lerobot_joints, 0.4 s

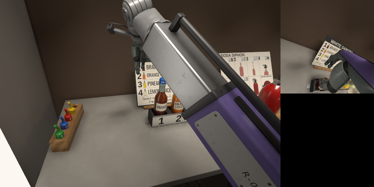R joints -45 124 170 -28 -97 40, 543 390 278, 0 -1 -100, 100 -9 0, 42, tips 15 19 122, 24 76 123, 7 76 123, -9 31 78, -18 31 69. Torso joints 498. Base. Camera -30 328 466, 88 9 -46, 11 -99 3
{"j1.pos": -45.4, "j2.pos": 123.7, "j3.pos": 170.4, "j4.pos": -28.4, "j5.pos": -97.2, "j6.pos": 39.8, "grip.pos": 45, "thumb_x.pos": 15.0, "thumb_y.pos": 18.7, "thumb_z.pos": 121.7, "index_x.pos": 23.8, "index_y.pos": 76.3, "index_z.pos": 122.9, "middle_x.pos": 6.7, "middle_y.pos": 75.8, "middle_z.pos": 123.2, "ring_x.pos": -8.6, "ring_y.pos": 31.3, "ring_z.pos": 78.0, "little_x.pos": -18.1, "little_y.pos": 31.2, "little_z.pos": 69.3, "t1.pos": 497.8, "forward.pos": 0.0, "left.pos": 0.0, "turn_left.pos": 0.0}

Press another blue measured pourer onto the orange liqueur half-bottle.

{"j1.pos": -52.2, "j2.pos": 119.4, "j3.pos": 161.0, "j4.pos": -23.3, "j5.pos": -89.7, "j6.pos": 34.7, "grip.pos": 45, "thumb_x.pos": 15.1, "thumb_y.pos": 18.4, "thumb_z.pos": 121.7, "index_x.pos": 24.3, "index_y.pos": 76.5, "index_z.pos": 122.7, "middle_x.pos": 6.7, "middle_y.pos": 76.3, "middle_z.pos": 122.9, "ring_x.pos": -8.6, "ring_y.pos": 31.2, "ring_z.pos": 77.6, "little_x.pos": -18.1, "little_y.pos": 32.2, "little_z.pos": 70.2, "t1.pos": 497.8, "forward.pos": 0.0, "left.pos": 0.0, "turn_left.pos": 0.0}
